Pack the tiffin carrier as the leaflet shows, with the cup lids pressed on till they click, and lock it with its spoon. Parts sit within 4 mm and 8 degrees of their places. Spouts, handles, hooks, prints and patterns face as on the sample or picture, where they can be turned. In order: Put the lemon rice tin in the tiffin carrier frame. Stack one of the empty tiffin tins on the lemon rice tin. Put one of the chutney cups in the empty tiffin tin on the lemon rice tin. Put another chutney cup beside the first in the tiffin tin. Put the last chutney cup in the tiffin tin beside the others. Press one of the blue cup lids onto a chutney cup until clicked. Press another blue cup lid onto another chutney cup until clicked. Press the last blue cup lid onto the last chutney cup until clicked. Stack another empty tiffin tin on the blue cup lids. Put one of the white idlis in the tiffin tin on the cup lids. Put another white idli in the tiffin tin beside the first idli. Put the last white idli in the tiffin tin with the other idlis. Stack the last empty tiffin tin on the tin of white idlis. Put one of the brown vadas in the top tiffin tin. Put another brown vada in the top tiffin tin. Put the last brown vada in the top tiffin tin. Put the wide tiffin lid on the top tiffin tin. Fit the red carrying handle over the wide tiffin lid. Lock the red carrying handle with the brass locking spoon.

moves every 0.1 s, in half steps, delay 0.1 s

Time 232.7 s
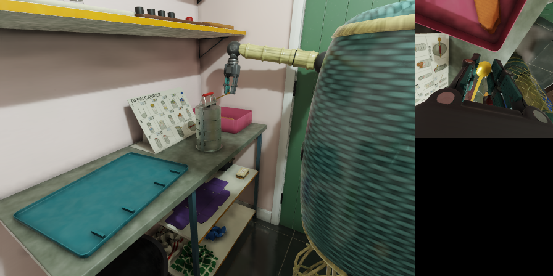C521 R535557572489597480586500450027e646517525

hold
hold
hold
R492502486
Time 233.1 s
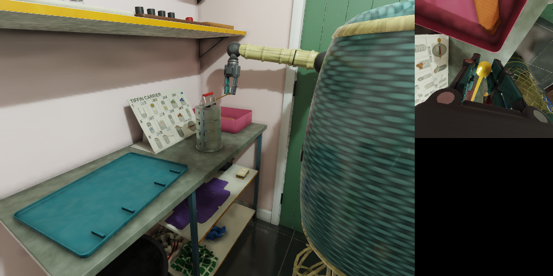C521 R535557572489597480586500450027e646517525

R481502466
R470500451
R465498443
R463498438
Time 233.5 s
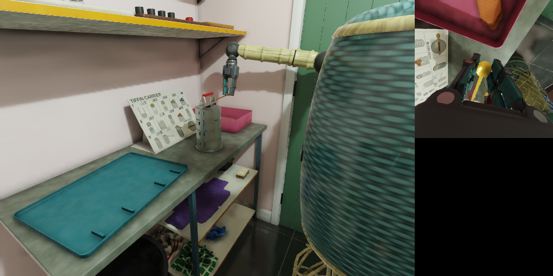C521 R530558563489597481586500450027e645516525

R465498437
R465498440
R467498445
R476500457
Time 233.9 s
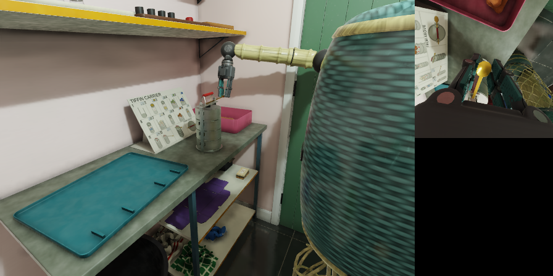C521 R523558552489597481586500450027e643514526

R482500470
R489500480
R493502487
R496504490
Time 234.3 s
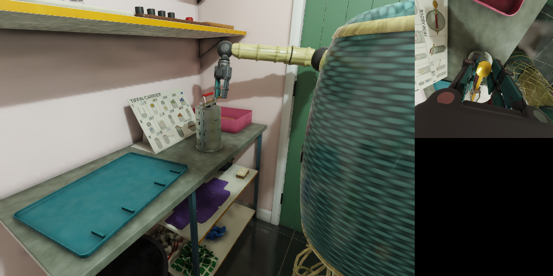C521 R520557545489597481586500450027e642514526

R496504493
R499504499
hold
hold
